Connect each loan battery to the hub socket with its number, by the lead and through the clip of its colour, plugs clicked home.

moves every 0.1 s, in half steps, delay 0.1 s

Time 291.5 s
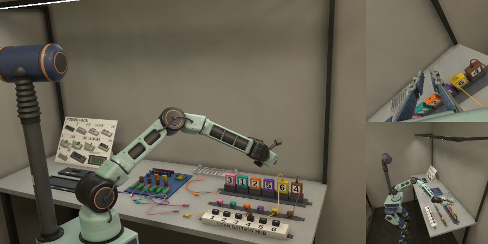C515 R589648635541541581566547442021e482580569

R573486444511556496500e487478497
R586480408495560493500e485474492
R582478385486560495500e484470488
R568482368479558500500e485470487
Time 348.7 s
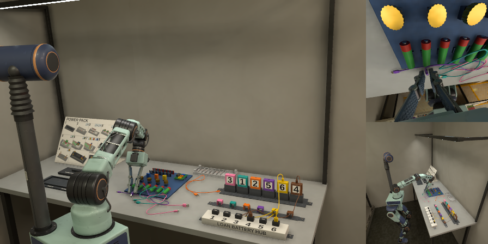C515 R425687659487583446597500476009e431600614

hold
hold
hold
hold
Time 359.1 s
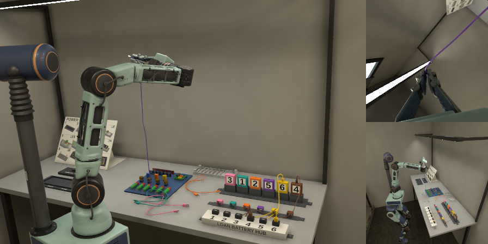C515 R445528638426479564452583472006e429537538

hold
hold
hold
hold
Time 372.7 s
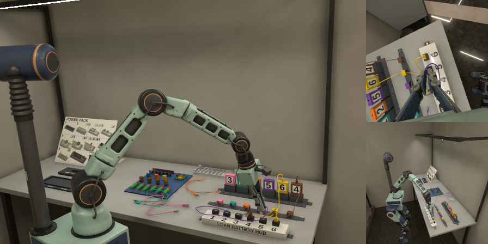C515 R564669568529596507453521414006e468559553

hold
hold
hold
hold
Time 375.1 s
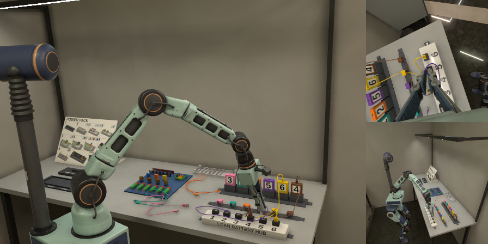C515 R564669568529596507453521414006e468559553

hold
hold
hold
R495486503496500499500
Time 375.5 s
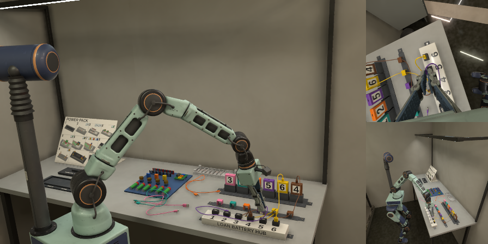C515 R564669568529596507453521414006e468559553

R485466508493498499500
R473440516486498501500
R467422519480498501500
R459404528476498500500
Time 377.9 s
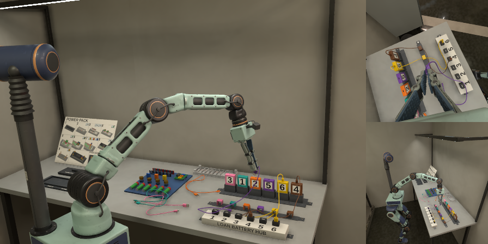C515 R565646600525596485446501416006e469572574

R516554427511492502500
R506546420517492496500
R497540418519494493500
R490534420519496493500
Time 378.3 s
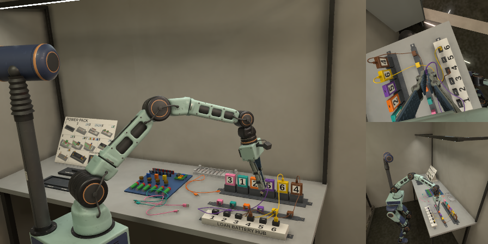C515 R568658583526597496451510413006e469564562

R487534430517498493500
R488532447511500496500
R489528467504500498500
R492522479
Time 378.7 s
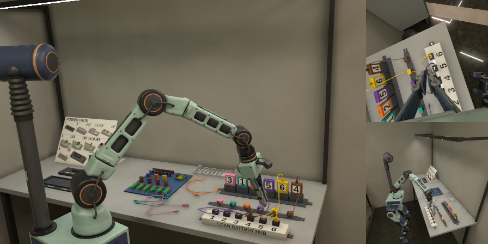C515 R566665570530595507453521414006e468559553

R495514488
R497504495
hold
hold
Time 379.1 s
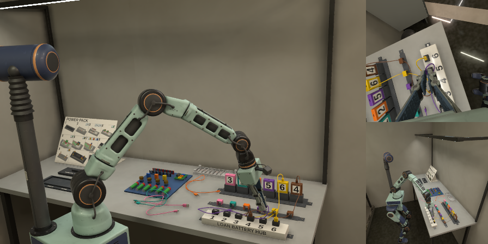C515 R565668567530595507453521414006e468559552

hold
hold
hold
hold
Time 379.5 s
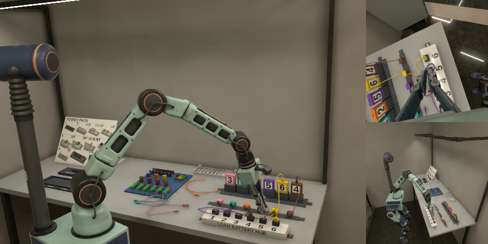C515 R565668568530595507453521414006e468559552

hold
hold
hold
hold
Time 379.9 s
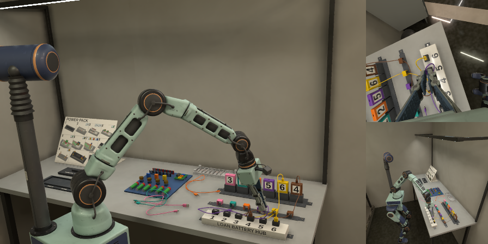C515 R565668568530595507453521414006e468559552

hold
hold
hold
hold
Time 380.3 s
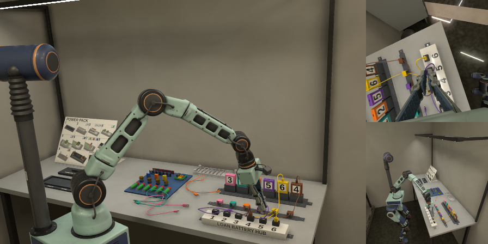C515 R565668568530595507453521414006e468559552

hold
hold
hold
hold
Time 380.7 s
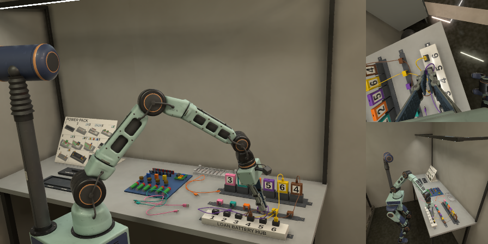C515 R565668568530595507453521414006e468559552

hold
hold
hold
hold
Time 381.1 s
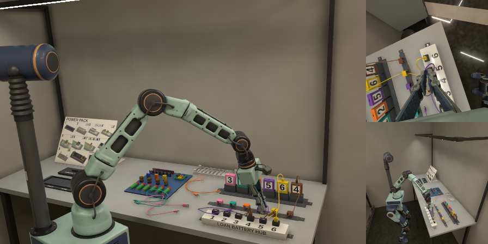C515 R565668568530595507453521414006e468559552

hold
hold
hold
hold
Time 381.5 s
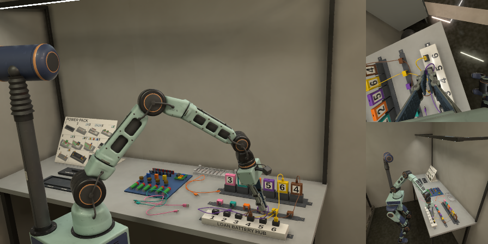C515 R565668568530595507453521414006e468559552

hold
hold
hold
hold
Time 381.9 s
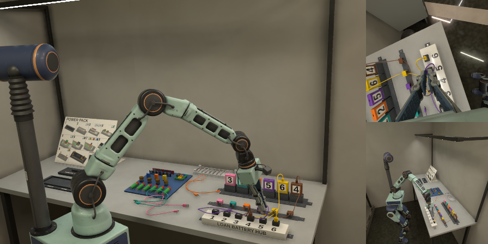C515 R565668568530595507453521414006e468559552

hold
hold
hold
hold
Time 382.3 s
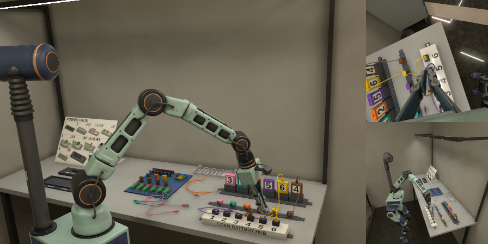C515 R565668568530595507453521414006e468559552

hold
hold
hold
hold
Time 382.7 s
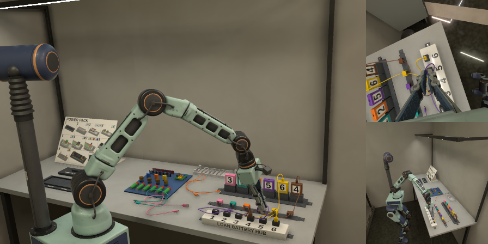C515 R565668568530595507453521414006e468559552

hold
hold
hold
hold
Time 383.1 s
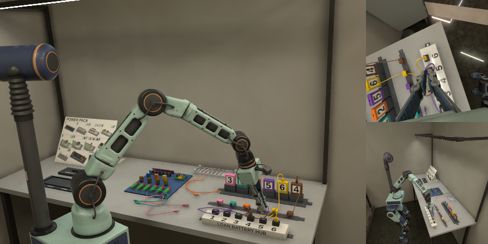C515 R565668568530595507453521414006e468559552

hold
hold
hold
R500508500502500501500
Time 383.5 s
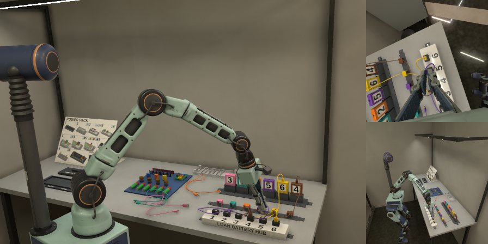C515 R565668568530595507453521414006e468559552

R500516500
R501520498
R500520497
R498514499
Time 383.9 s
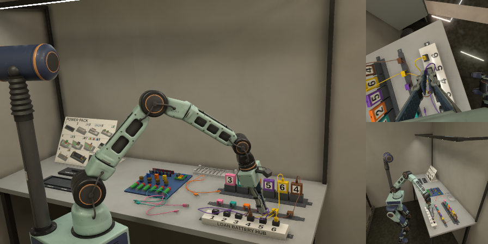C515 R565671568529595507453521414006e470560552

R498510499
R500506497
R500506497
R500508497
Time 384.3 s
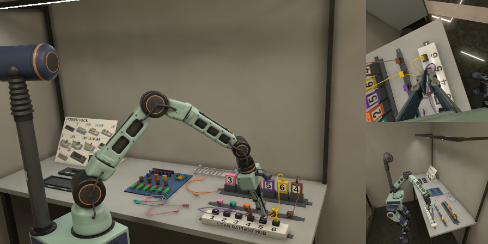C515 R565672567529595508453522414006e470560552

R498508496
R497508495
R498508493
R502506494
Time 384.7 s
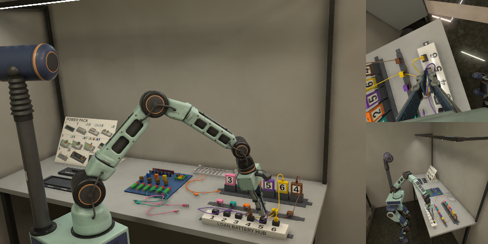C515 R564673567530595508453522414006e470560551

R507506495
R511506496
R510506498497500497500
R503504503487500491500
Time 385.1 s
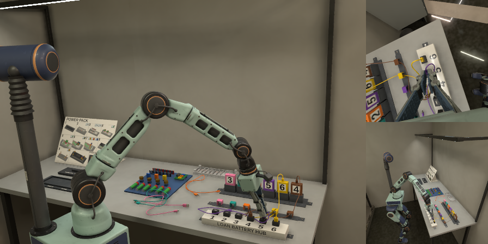C515 R566673566529595507453521414006e471561552

R498506506473500482500
R495506509469500478500
R494508510469500478500
R492508512469500478500
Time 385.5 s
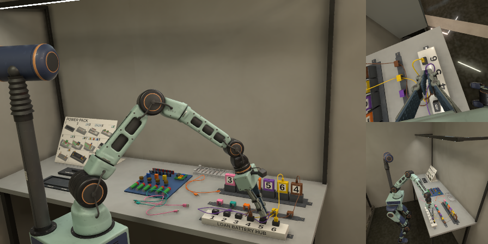C515 R565674567542590490455511411006e463562569

R489510512470500482500
R494510510477500493500
R496510507486500504500
R496512505499500504500
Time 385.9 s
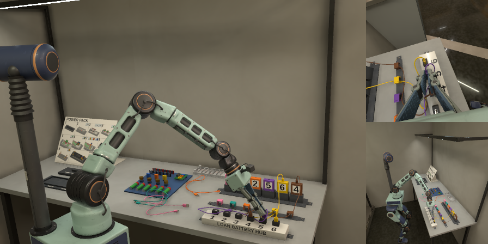C515 R564674569552581472455498411006e456569585

R493514502508500499500
R493516502508500499500
R495520503
hold
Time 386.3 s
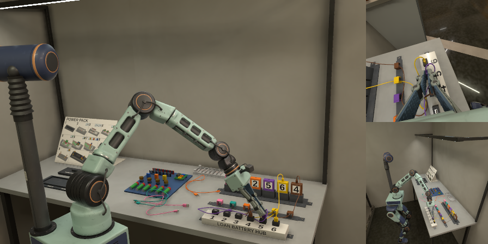C515 R564674569553581475455501411006e455568584

hold
hold
R497514503502500504500
R500510500502500501500
